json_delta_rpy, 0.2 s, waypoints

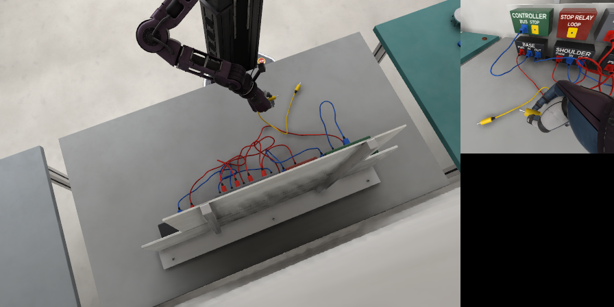R 353 -234 957, -6 65 -76, 91 -28 -30, 2, tips 14 28 104, 13 48 105, 6 38 53, -9 36 47, -18 35 43. Base. Camera 681 -685 2058, -24 19 -95, 66 75 -2

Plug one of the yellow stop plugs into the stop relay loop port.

{"arm": {"position": {"x": -1.8, "y": -18.0, "z": 1.4}, "rotation": {"roll": 0.4, "pitch": 3.0, "yaw": -12.9}, "grip": 0.00, "thumb": {"thumb_x": 3.5, "thumb_y": 25.1, "thumb_z": -11.7}, "index": {"index_x": 4.9, "index_y": -24.2, "index_z": -13.0}, "middle": {"middle_x": 0.0, "middle_y": 0.0, "middle_z": -0.1}, "ring": {"ring_x": 0.3, "ring_y": -0.2, "ring_z": 0.1}, "little": {"little_x": 0.6, "little_y": -0.7, "little_z": 0.8}}, "base": {"forward": 0.1, "left": 0.0, "turn_left": 0.0}}
